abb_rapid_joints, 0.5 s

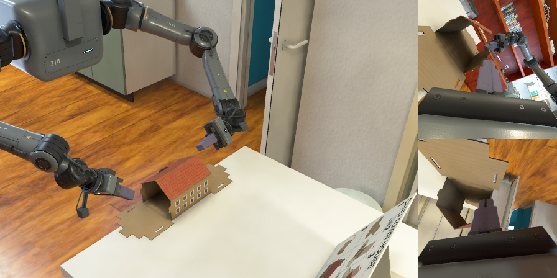R joints 76 53 -88 83 -45 27 18, 589 -198 63, 17 73 -67, -91 -15 -39, 2. L joints 71 40 -112 67 36 52 -40, 600 106 89, 13 -99 0, -60 -8 79, 0. Torso joints 458. Base. Camera 1488 -901 987, -55 64 -54, 75 66 3
T_ROB_R: MoveAbsJ [76.4,52.6,-87.9,83.4,-45.2,27.0,18.0], vmax, fine, tool0;
T_ROB_R: g_MoveTo 2.2;
T_ROB_L: MoveAbsJ [70.6,39.8,-112.3,67.5,35.9,52.4,-39.7], vmax, fine, tool0;
T_ROB_L: g_MoveTo 0.0;
Set_torso [457.5];
Set_base [0.0,0.0,0.0];

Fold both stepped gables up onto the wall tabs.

T_ROB_R: MoveAbsJ [75.1,64.5,-93.1,102.3,-27.3,1.2,-19.8], vmax, fine, tool0;
T_ROB_R: g_MoveTo 0.0;
T_ROB_L: MoveAbsJ [82.9,52.3,-123.7,96.9,21.8,9.6,-68.2], vmax, fine, tool0;
Set_base [0.0,0.2,0.0];
